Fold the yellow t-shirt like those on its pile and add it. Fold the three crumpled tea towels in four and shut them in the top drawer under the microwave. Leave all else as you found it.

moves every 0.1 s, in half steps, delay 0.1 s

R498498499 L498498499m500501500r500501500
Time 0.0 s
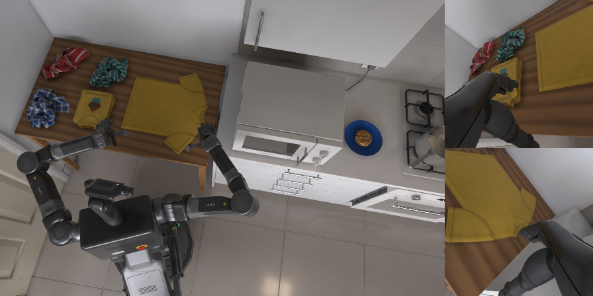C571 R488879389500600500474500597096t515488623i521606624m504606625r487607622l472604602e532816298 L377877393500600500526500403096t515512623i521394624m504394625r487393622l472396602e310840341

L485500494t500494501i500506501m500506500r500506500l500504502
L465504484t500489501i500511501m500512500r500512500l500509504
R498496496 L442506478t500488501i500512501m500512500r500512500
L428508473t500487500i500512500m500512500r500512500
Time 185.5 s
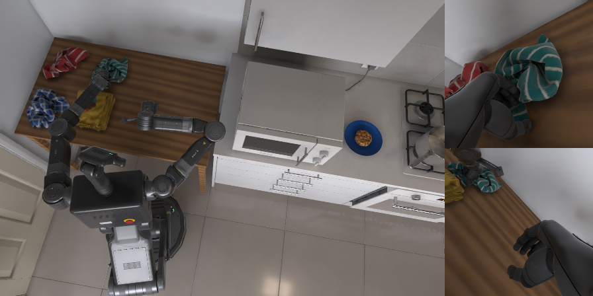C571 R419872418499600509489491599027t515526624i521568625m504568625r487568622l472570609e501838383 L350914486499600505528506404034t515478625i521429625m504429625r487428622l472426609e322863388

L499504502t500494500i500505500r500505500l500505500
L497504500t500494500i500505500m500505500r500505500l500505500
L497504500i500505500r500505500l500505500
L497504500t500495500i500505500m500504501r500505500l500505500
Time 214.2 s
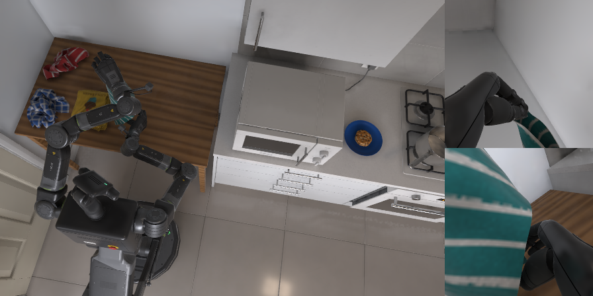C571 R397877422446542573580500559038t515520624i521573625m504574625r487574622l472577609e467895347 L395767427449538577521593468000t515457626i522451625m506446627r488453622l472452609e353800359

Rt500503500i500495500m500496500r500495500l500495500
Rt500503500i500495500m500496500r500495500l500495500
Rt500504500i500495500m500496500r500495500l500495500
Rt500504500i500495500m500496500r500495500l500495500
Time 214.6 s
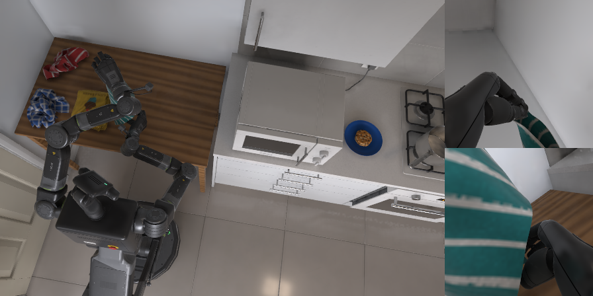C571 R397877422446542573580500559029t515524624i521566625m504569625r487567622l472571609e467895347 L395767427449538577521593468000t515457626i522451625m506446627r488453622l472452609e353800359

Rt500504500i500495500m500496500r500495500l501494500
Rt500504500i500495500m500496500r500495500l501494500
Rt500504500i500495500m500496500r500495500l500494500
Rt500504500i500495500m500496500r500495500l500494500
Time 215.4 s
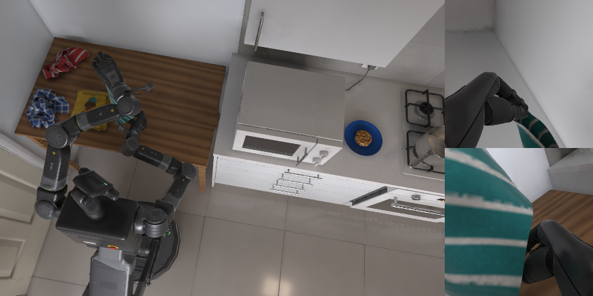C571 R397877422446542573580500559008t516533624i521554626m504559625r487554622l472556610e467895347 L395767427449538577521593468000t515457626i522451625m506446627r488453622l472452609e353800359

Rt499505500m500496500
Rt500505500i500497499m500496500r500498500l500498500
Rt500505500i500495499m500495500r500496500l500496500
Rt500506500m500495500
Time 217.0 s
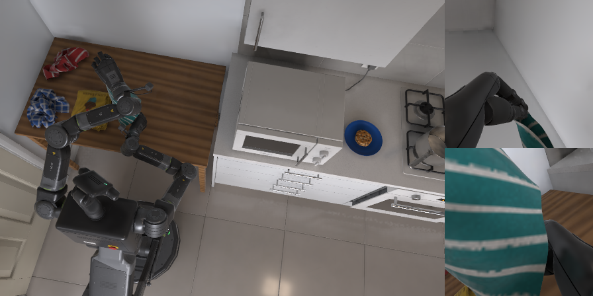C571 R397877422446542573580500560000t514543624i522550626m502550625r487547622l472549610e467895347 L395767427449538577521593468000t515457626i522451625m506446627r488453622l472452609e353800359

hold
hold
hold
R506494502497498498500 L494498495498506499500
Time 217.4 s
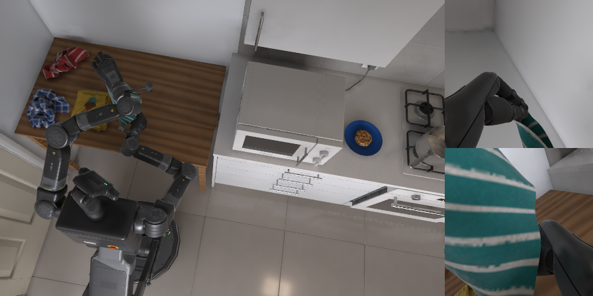C571 R397877422446542573580500560000t514543624i522550626m502550625r487547622l472549610e467895347 L395767427449538577521593468000t515457626i522451625m506446627r488453622l472452609e353800359

R514490505495496494500 L488498493498514499500
R520486507494496491500 L483500493496520499500
R521486508495494489500 L480500493494522498500
R526484509494494488500 L480502493492524497500e440500511
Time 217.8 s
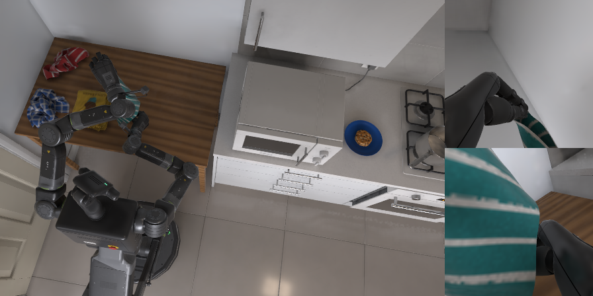C571 R400876423446547570579498562000t514544624i522550626m502550625r487547622l472549610e469893347 L393767426457540581517592464000t515457626i522451625m506446627r488453622l472452609e347799361

R529482508492492487500 L480504493492526497500e439500510
R531480508492492487500 L479504492494528498500
R534478508492492487500 L477506491492530497500
R536478504491492486500e532466504 L476508492491530499500
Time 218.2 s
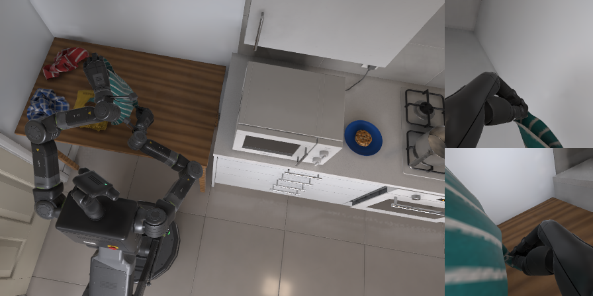C571 R407873425447555564575494566000t514544624i522550626m502550625r487547622l472549610e474888348 L390769425474544586512590457000t515457626i522451625m506446627r488453622l472452609e334800363

R539474504491492486500e533462502 L474510491491532499500
R542474501490492483500e534462498 L474510491491534499500
R542474496490490483500e532464496 L474510488490534497500
R545472493491490481500 L473512490490528497500
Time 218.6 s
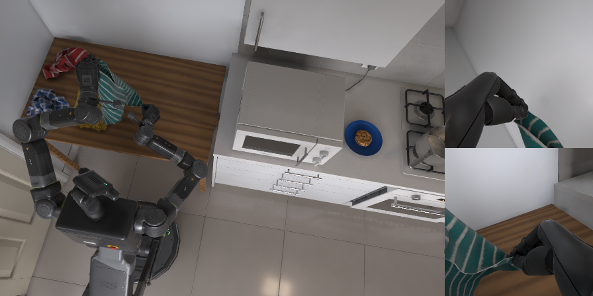C571 R415869426450565557570491571000t514545624i522551626m502550625r487547622l472549610e481881348 L386771424494550586502587450000t515457626i522451625m506446626r488453622l472452609e320804366

R550472492494490481500 L474516491488522499500
R553470489495490479500 L474518491487514501500
R558470485497490478500 L474520488487510501500
R563466479498490476500 L474524488486508502500
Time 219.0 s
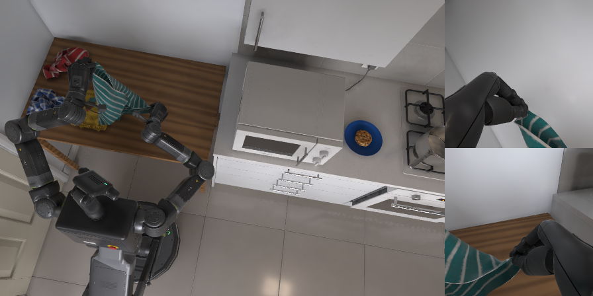C571 R426864424456574551563485576000t514545624i522551626m502550625r487547622l472549610e488874346 L381776422507557582495582443000t515457626i522451625m506446626r488453622l472452609e309809366

R564466477498490476500e547464470 L471526489486506502500
R566464474498492476500e546464467 L471528489486506502500
R566464474498492476500e544466467 L472530487486506502500
R562464473497490478500e542470466 L475536490484506501500
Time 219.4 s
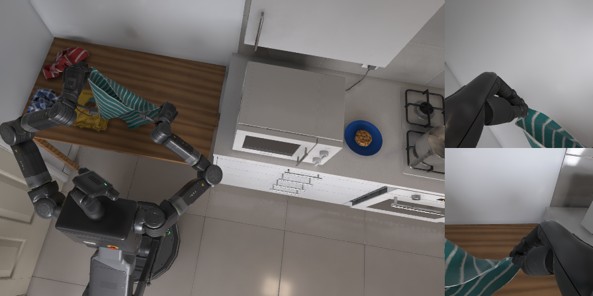C571 R440858419467582547555476580000t514545624i522551626m502550625r487547622l472549610e497867340 L375782420510565575491576436000t515457626i522451625m506446627r488453622l472452609e302812366

R559462474498490479500 L477536491486506502500
R554460473499490477500 L480536490487508501500
R549460474499492477500 L481538491486506502500e474518496
R542458473499492477500 L485540494486504502500e478512493
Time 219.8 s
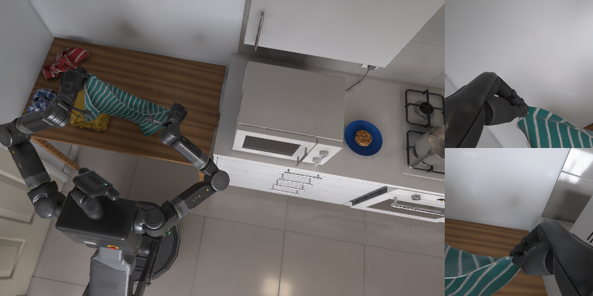C571 R452850414477587544544469584000t514546624i522550626m502550625r487547622l472549610e505861333 L371790418513572568487569429000t515457626i522451625m506446627r488453622l472452609e297817365

R538456476499492477500 L489542495486500502500e485510497
R533454475501492478500 L490546493486498502500e492518504
R530452475504492478500 L492548494486498502500e495520506
R528452476504492478500 L494552495486496502500e492518504
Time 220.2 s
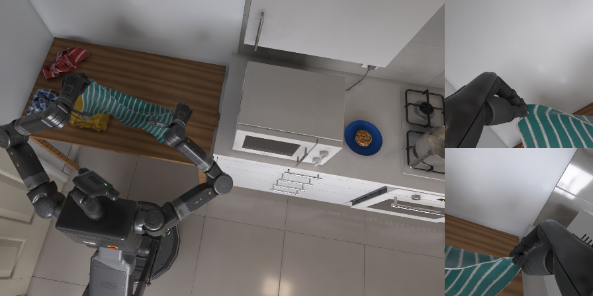C571 R461842409488589543534463586000t513546623i522550626m502550625r487547622l472549610e509855329 L369800417512579561485562423000t515457626i522451625m506446627r488453622l472452609e293819365

R523452475503492480500 L494550495486496502500e492514501
R520452475503492482500 L494550495488498503500
R519454477503492482500 L495552496488498503500
R515454479502494484500 L495548496489498502500
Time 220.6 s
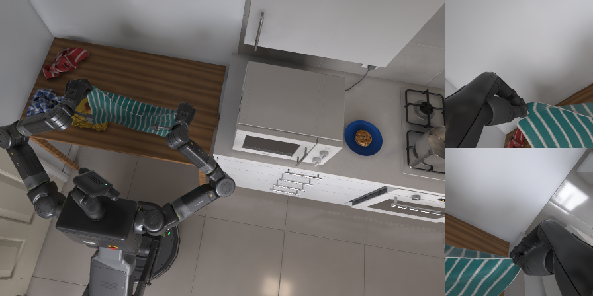C571 R466832405498589545523457587000t513546623i522550626m502551625r487547622l472549610e511850326 L368811416509584553486554417000t515457626i522451625m506446627r488453622l472452609e291823365

R514458478502494484500 L495546496490498500500
R511462481502494487500 L497540498492498501500
R509466484503496490500 L500536497493498502500
R505480489502498494500 L500520497
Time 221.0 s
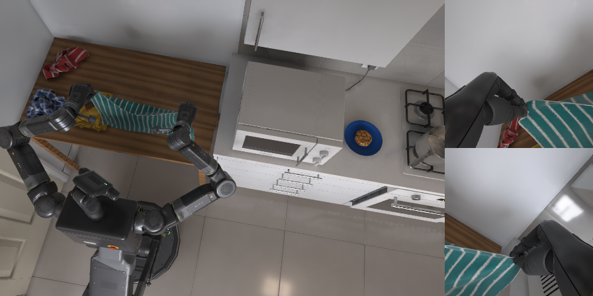C571 R469824401505589546515454587000t513546623i522550626m502551625r487547622l472549610e512846324 L367821416508588548487548413000t515457626i522451625m506446627r488453622l472452609e290827366

hold
hold
hold
hold
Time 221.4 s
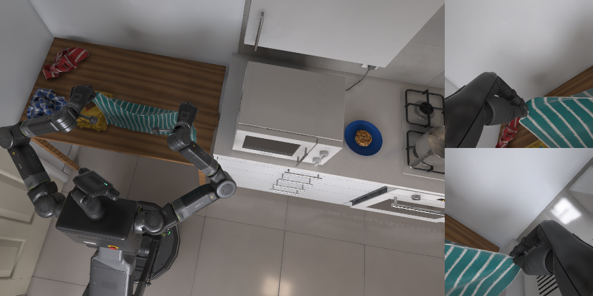C571 R470823400507588547513453587000t513547623i522550626m502551626r487547622l472549610e512845324 L367823416507588547487547413000t515457626i522451625m506446627r488453622l472452609e290828366

hold
hold
R497496498
hold
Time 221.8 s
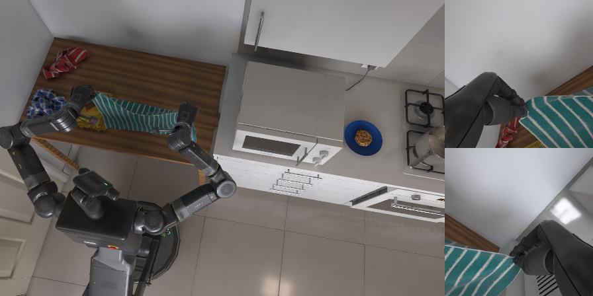C571 R470823400507588547513453587000t513547623i522550626m502551626r487547622l472549610e512845324 L367823416507588547487547413000t515457626i522451625m506446627r488453622l472452609e290828366

hold
hold
hold
hold
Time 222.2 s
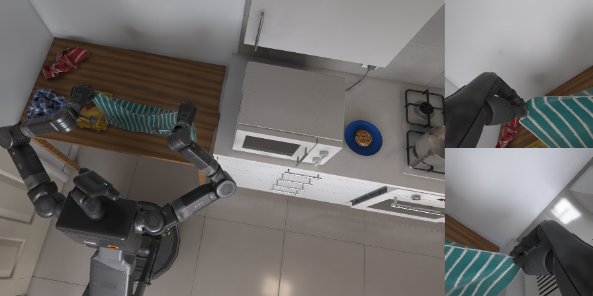C571 R470823400507588547513453587000t513547623i522550626m502551626r487547622l472549610e512845324 L367823416507588547487547413000t515457626i522451625m506446627r488453622l472452609e290828366

hold
hold
hold
hold
